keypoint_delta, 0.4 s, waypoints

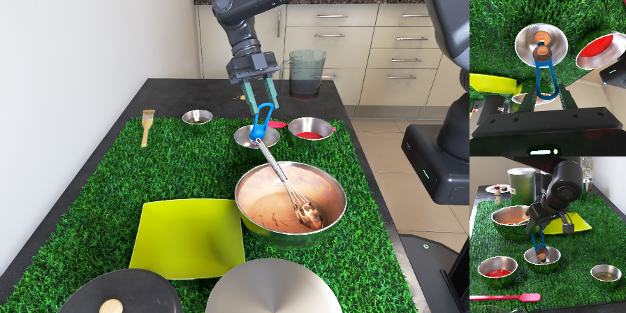R 62 359 721, 28 77 -57, 90 0 44, 43. Camera 509, -1 57 82, 100 2 0

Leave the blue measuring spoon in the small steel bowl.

R522506454479537557469536552
